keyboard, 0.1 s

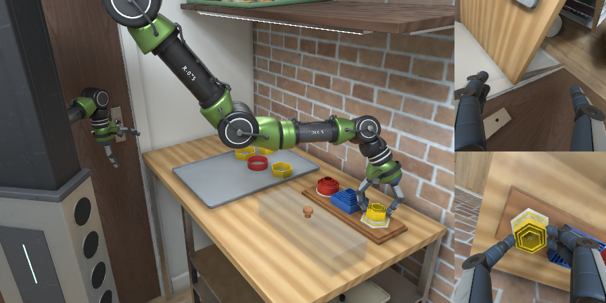R 402 616 887, -2 100 -1, -87 -1 50, 46, tips 0 -31 145, 12 32 147, -12 32 147. L -416 582 1289, 38 80 46, -42 60 -68, 126, tips 0 75 145, 12 -74 147, -12 -74 147. Base. Camera 682, -2 43 90, 100 4 0

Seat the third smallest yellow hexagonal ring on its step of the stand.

R> x15
